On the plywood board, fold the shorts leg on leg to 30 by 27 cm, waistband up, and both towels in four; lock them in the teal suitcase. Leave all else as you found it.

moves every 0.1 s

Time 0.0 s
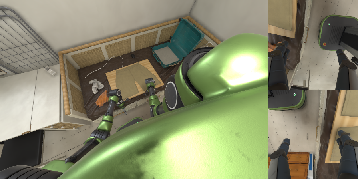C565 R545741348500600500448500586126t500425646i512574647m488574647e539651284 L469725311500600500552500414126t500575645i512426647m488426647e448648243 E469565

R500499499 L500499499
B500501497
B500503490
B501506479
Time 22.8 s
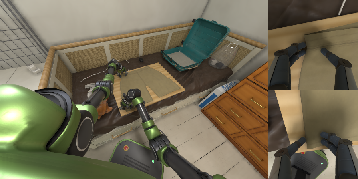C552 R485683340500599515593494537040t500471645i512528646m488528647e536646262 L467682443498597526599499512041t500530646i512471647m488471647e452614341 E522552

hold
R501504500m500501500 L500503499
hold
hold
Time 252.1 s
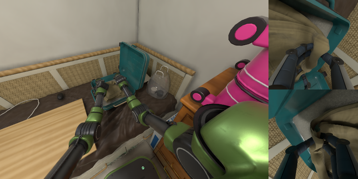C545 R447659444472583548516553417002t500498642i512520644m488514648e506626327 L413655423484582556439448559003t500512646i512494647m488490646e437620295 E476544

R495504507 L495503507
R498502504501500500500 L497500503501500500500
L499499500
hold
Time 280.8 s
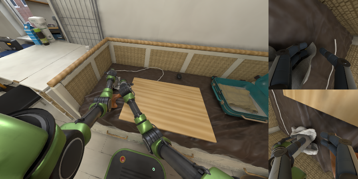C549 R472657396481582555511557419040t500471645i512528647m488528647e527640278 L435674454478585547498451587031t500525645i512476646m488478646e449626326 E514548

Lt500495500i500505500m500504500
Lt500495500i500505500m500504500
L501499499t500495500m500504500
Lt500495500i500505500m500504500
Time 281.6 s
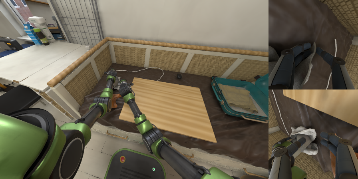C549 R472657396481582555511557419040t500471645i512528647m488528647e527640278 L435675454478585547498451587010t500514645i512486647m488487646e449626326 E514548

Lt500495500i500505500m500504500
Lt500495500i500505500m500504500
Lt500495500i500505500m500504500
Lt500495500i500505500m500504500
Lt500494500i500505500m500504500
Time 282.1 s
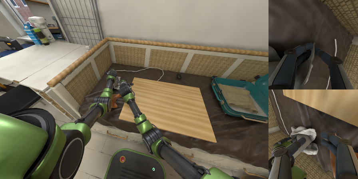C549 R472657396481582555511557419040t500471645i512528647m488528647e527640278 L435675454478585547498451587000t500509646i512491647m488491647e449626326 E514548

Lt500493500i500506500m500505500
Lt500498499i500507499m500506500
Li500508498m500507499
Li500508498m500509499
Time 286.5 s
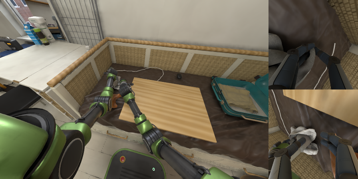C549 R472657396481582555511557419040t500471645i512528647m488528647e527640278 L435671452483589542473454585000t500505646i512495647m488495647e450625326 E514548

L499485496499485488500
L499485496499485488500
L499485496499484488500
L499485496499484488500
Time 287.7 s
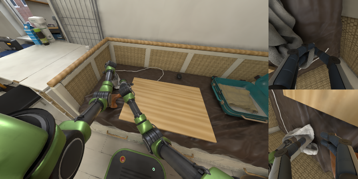C549 R472657396481582555511557419040t500471645i512528647m488528647e527640278 L435661449497593536429472564000t500505646i512496647m488496646e450619331 E514548

L500497498500498499500
L500498499
hold
hold
hold
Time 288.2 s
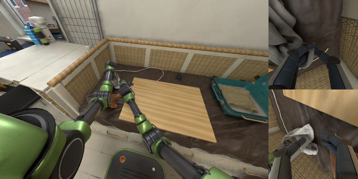C549 R472657396481582555511557419040t500471645i512528647m488528647e527640278 L434661449497593536427473563000t500505646i512496647m488496646e450618332 E514548

R499501502
R496503505500499499500
R494506509500497499500
R492509511500497498500
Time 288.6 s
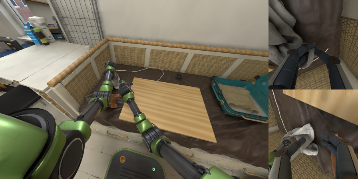C549 R470658398481582554513557419040t500471645i512528647m488528647e526639279 L434661449497593536427473563000t500505646i512496647m488496646e450618332 E514548

R491510513501496499500
R490510514501496499500
R490510514501496499500
R491509514500496499500
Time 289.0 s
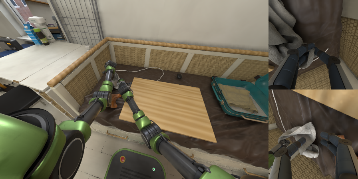C549 R467662402480582554517557420040t500471645i512528647m488528647e524635283 L434660449497593536427473563000t500505646i512496647m488496646e450618332 E514548

R492509512500497499500
R494507510500497499500
R496504506
hold
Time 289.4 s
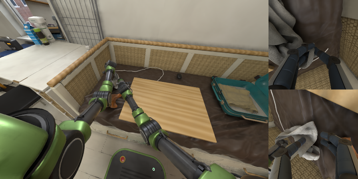C549 R465664405480582553520557420040t500471645i512528647m488528647e523631286 L435661449497593536427473563000t500505646i512496647m488496646e450618331 E514548

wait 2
R500499499
hold
R501500500501500500500
R502502502502500500500
R504504505503500500500
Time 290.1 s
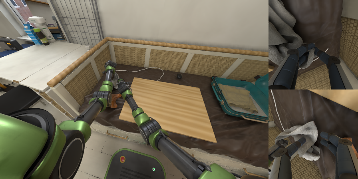C549 R465665406480582554521557421040t500471645i512528647m488528647e523631286 L435661449497593536427473563000t500505646i512496647m488496646e450618331 E514548

R505505508503500500500
R506507510504500501500
R506508511504499501500
R506509511504499501500
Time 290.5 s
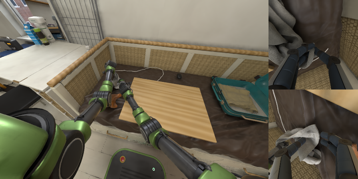C549 R466667409479580557521560423040t500471645i512528647m488528647e523630288 L435661449497593536427473563000t500505646i512496647m488496646e450618331 E514548

R505510511504499500500
R504511510504500500500
R503511509504500500500
R502509508503500501500
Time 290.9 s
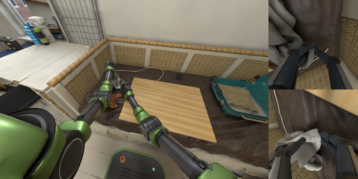C549 R468671413479577560521564426040t500471645i512528647m488528647e523627290 L434661449497593536427473563000t500505646i512496647m488496646e450618331 E514548

R501508506503500501500
R501506504
hold
hold
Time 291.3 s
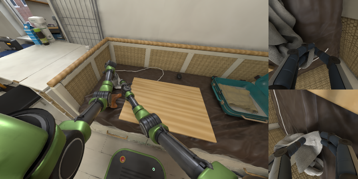C549 R468673415478575562520566427040t500471645i512528647m488528647e522624293 L434661449497593536427473563000t500505646i512496647m488496646e450618331 E514548

R501499498
hold
hold
hold
R501499498
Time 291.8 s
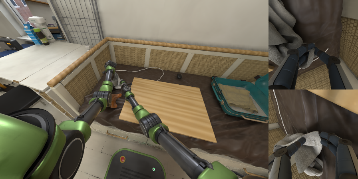C549 R468674415478575562520566427040t500471645i512528647m488528647e522624293 L434661449497593536427473563000t500505646i512496647m488496646e450618331 E514548

hold
hold
R501499499
hold
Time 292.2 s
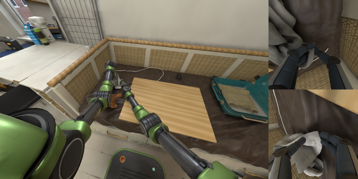C549 R468674415478575562520566427039t500471645i512527646m488528647e522624293 L434660449497593536427473563000t500505646i512496647m488496646e450618331 E514548

hold
R501499498
hold
hold
Ri500502500
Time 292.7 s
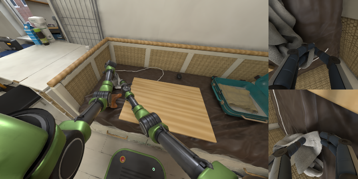C549 R467674416478575562520566427039t500471645i512527646m488527646e522624293 L434660449497593536427473563000t500505646i512496647m488496646e450618332 E514548

R501499498
hold
Ri500503501
hold
hold
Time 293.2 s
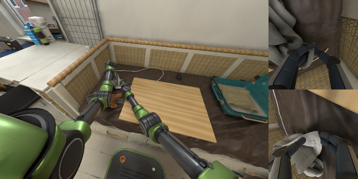C549 R467674416478575562520566427039t500471645i512527646m488527646e522623293 L434660449497593536427473563000t500505646i512496647m488496646e450618332 E514548

R501500498t500504501i500497501m500496501
Rm500496500
R501501498t500504500i500496500m500495500
R501501498t500506500i500495500m500495500
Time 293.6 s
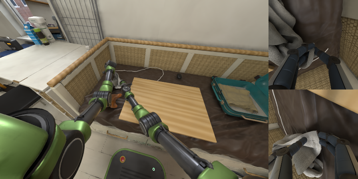C549 R467675416478575562520566427030t500475646i512522646m488523646e522623293 L434661449497593536427473563000t500505646i512496647m488496646e450618331 E514548

Rt500506500i500496500m500495500
R501500499t500505500i500496500m500495500
R501500499t500506500i500496500m500495500
R501500499t500506500i500496500m500495500
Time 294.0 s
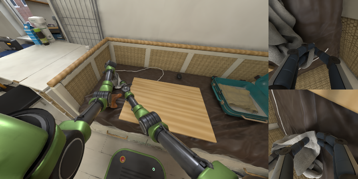C549 R467676416478575562520566427018t500482646i512517646m488517647e522622294 L434660449497593536427473563000t500505646i512496647m488496646e450618331 E514548

R501500499t500506500i500496501m500495500
R501500499t500506500i500496501m500495500
R501501499t500506500i500496500m500495500
Rt500506500i500495500m500495500
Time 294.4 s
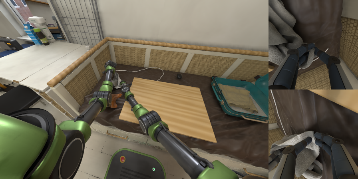C549 R467676416478575562520566427005t500489646i512511647m488511647e521621295 L434660449497593536427473563000t500505646i512496647m488496646e450618331 E514548

R501500498t500506500i500495500m500495500
R501500498t500506500i500495500m500495500
R501500498t500506500i500495500m500495500
R501500499t500505500i500495500m500495500
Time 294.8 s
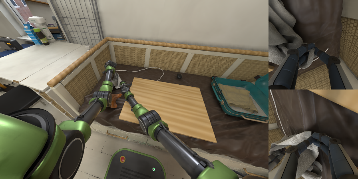C549 R467677416478575562520566427000t500495646i512506647m488507647e521620295 L434661449497593536427473563000t500505646i512496647m488496646e450618331 E514548

Ri500495500m500494500
R501499498t500502499i500497499m500496499
Rt500513493i500490495m500490495
Rt500524486i500483491m500482490
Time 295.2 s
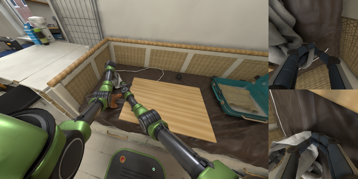C549 R467678416478575562520566427000t500497646i512503646m488503647e521619296 L434661449497593536427473563000t500505646i512496647m488496646e450618331 E514548

Rt500530480i500477487m500477487
Rm500478487
hold
Rt500523484
Ri500481489m500481489
hold
hold
Rt500522484
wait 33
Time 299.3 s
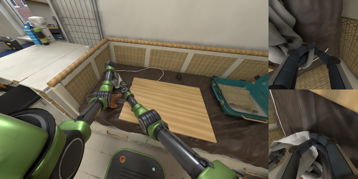C549 R467677416478575562520566427000t500503643i512500645m488500645e521620296 L435661449497593536427473563000t500505646i512496647m488496646e450618331 E514548

R503494497
R504491495499501500500
R505487493498501500500
R505484491497501500500
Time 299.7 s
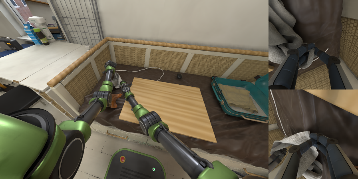C549 R468676416479576562520565427000t500503643i512500645m488500645e522623294 L435661449497593536427473563000t500505646i512496647m488496646e450618331 E514548

R504482490497501500500
R505481489497501500500
R505481489497501500500
R505480489497501500500
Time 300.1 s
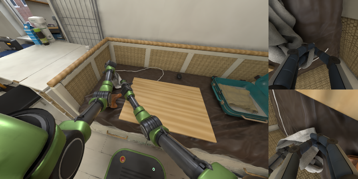C549 R469670413480578560518563424000t500503643i512500645m488500645e524628290 L434661449497593536427473563000t500505646i512496647m488496646e450618331 E514548

R505481490497501500500
R505482490497501500500t500492503i500504502m500504502
R505484491497501500500t500491503i500505502m500505502
R504486493497501500500t500492502
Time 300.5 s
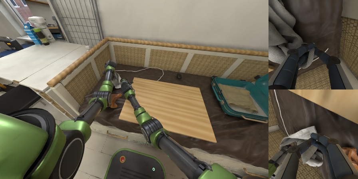C549 R471665410480580557518560422000t500500644i512502646m488502646e525631287 L434661449497593536427473563000t500505646i512496647m488496646e450618331 E514548

R503491495t500494501i500504501m500504501
Rt500494501
Rt500495501
Rt500496501i500503501m500503501
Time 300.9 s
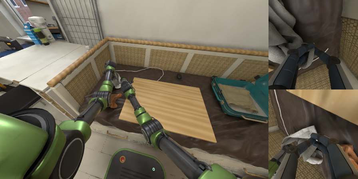C549 R472663409481581556517559421000t500498642i512501645m488501645e525632287 L434661449497593536427473563000t500505646i512496647m488496646e450618331 E514548

hold
Rt500496501i500503501m500503501
hold
R503497497t500493502i500507502m500507502 L500495498
R507494493499501500500t500479503i500521503m500521503 L500488497501501500500
R512492489499502501500t500466503i500529503m500529503 L501480496502502501500
R515490487498503501500t500465501i500530501m500530501 L501475495
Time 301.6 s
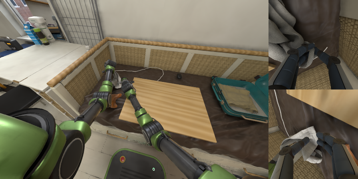C549 R474661407481581555516558420029t500475646i512521648m488521648e526633286 L434657449497593537428472564000t500505646i512496647m488496646e449619331 E514548

R518490485498504502500i500524499m500524499 L502473494502502502500
R519489485498504502500i500514499m500514499 L502472494502502502500
R520489484497504502500t500497500i500507499 L502471493502502502500
R521488483497504501500 L503468493502502502500
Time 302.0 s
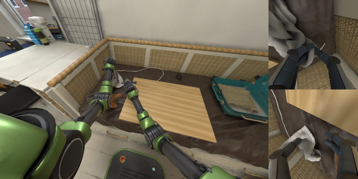C549 R480658402482582554511556418063t500459645i512539647m488539647e529638282 L435648447496592539430469565000t500505646i512496647m488495646e450621330 E514548

R521487482497504501500t500501501m500500499 L504467492502502502500
R522487482497504502500i500499500 L505467492503502502500
R523487482497504502500 L505466491503502502500
R524486482497504502500t500501500 L506466490503502502500
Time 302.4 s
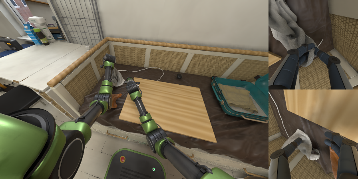C549 R487655397482584552507554416062t500460645i512539647m488539646e532642278 L436638445495591542432466565000t500505646i512496647m488495646e450622329 E514548

R525486481496505502500t500501500m500499500 L507465489503502503500
R526486481496505502500 L508464489503502503500
R527486481496505502500t500501500 L509464489503502503500
R528486482496505502500 L509464488503503502500
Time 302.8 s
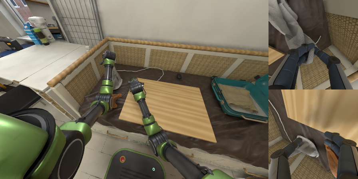C549 R495650391483585549501550413060t500461645i512538647m488538646e535645275 L438627442493589545435461566000t500505646i512496647m488495646e452623328 E514548

R528486483496506503500 L509464487503503502500
R529487483496506503500 L509464486503503503500
R530487483497506504500 L511464486503503503500
R531487483497506505500 L513465485503504503500
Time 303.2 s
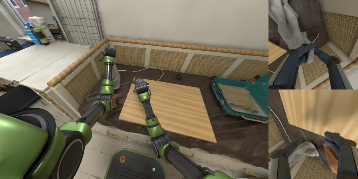C549 R504646386483587547493547412060t500461645i512538647m488538646e539647273 L441616438492587548439457566000t500505646i512496647m488495646e453623328 E514548

R532487484497506506500 L515465483503505503500
R532486485497506507500 L517465481503505504500
R532486485497506507500 L519465480503505504500
R532487484497506507500 L522465479503505503500
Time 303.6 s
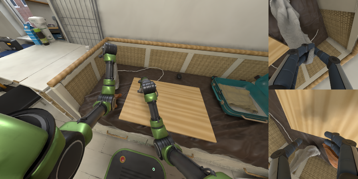C549 R514642381480587545484543411060t500461645i512538647m488538646e543649271 L447605432491585552444453568000t500505646i512496647m488495646e456623328 E514548

R532487485498506507500 L524466478504505503500
R532487485498506507500 L526466477504505503500
R533487485497506507500 L528467476503505504500
R533488485497507507500 L529468475503505504500
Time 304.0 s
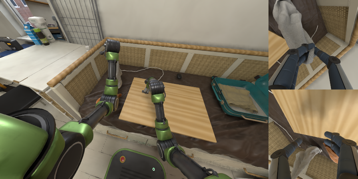C549 R523639377476586545476539411060t500461645i512538647m488538646e547650270 L454596427491583555449449569000t500505646i512496647m488495646e460623327 E514548

R533488486497507507500 L530469474503505504500
R533489487498507507500 L531470474503505503500
R532489487498506507500 L531471474503505503500
R531489487497506507500 L531472475503505503500
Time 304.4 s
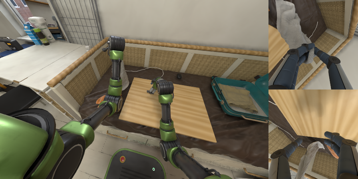C549 R534635373472585544465534413060t500461645i512538647m488538646e551651269 L465585418491580559456444570000t500505646i512496647m488495646e466622327 E514548

R531489487497506507500 L531474475503505503500
R531490488497506507500 L531475475503505503500
R531491488498506507500 L530477476503505503500
R530491488499505507500 L528478476503506503500
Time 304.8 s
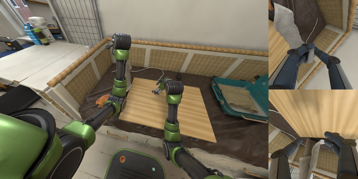C549 R543632369469584544458529414060t500461645i512538647m488538646e555651269 L473578411491578562461440570000t500505646i512496647m488495646e473621326 E514548

R529491489499505507500 L528479477502506502500
R528491489500505507500 L528480477502506502500
R528492490500505507500 L528481478501506501500
R527493490500504506500 L528482478501506501500
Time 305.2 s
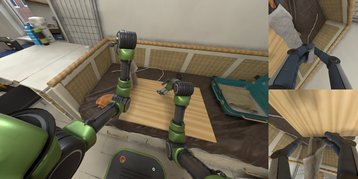C549 R552630366465582545451525416060t500461645i512538647m488538646e559652268 L482572404494577564467438571000t500505646i512496647m488495646e479619325 E514548

R526493490500504506500 L527483478501506501500
R525493491500504506500 L526484479501505501500
R524493491500504506500 L526485479501505501500
R523494492500504506500 L526486480501505501500
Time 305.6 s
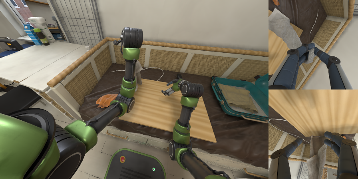C549 R560628364461579547446521419060t500461645i512538647m488538646e563652267 L491567398497576565472437572000t500505646i512496647m488495646e485617324 E514548

R522494492500504506500 L525487480501505501500
R521495492500504505500 L525488481501505501500
R520495492500503505500 L523488482501505501500
R519495493500503504500 L523489483502505501500
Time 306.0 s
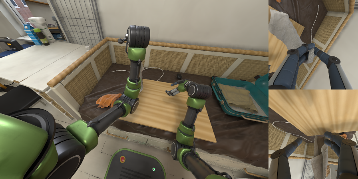C549 R568626361458577549441517421060t500461645i512538647m488538646e567652266 L500563391499575566477436573000t500505646i512496647m488495646e491615322 E514548

R518495493500503504500 L522490484
R518495494500503504500 L521492484501504500500
R516496494500503504500 L519492485501504500500
R515497495501503504500 L518493486501504501500
